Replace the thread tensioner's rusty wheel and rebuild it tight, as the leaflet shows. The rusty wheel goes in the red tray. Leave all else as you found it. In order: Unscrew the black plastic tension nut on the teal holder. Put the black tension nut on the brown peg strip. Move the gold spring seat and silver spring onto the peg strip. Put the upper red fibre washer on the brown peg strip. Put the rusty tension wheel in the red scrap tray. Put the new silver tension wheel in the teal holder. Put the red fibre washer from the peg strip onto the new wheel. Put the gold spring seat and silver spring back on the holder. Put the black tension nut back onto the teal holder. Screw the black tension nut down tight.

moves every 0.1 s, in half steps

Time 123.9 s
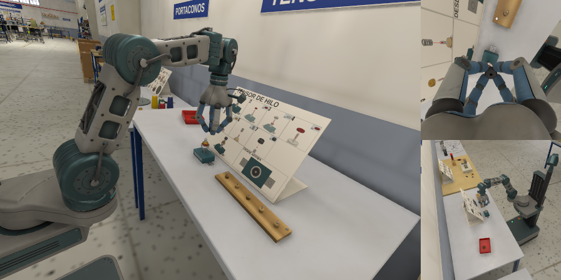C526 R510567413500600500401500484021t500480656i520500657m500520657r480500657e460512362

R479524536500458500500e512520508
R489546518503480501500e525540487
R495550504503494501500
R496540500i488499494r513499494
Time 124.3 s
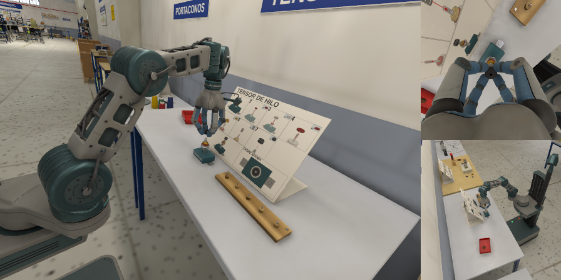C526 R507574418500600500407500464021t500480656i520500657m500520657r480500657e464518362

R496522502i488499494r513499494
Ri488499494r512499494
R501502497500500500500i488499494r512499494
Ri488499495r513499494
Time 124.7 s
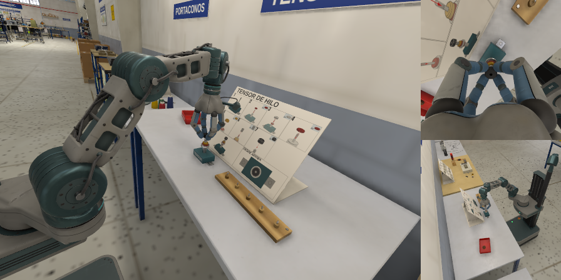C526 R506577418500600500407500464021t500480656i520500657m500520657r480500657e464521361

Ri488498495m500487494r513498494
Ri488498495r513498494
Ri488498494r512498494
Ri488498494m500488494r512498494
Rt500506497i488498494r512498494
Ri489498494r512498494
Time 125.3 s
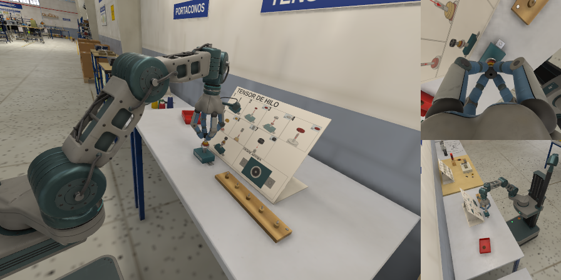C526 R506577418500600500407500464021t500480656i520500657m500520657r480500657e464521361

R500502500i488498495r512498494
R500504500t500507497i487498494m500487493r513498493
R500504500t500508497i486498494m500485493r515498493
R500504500i485498493r515498493
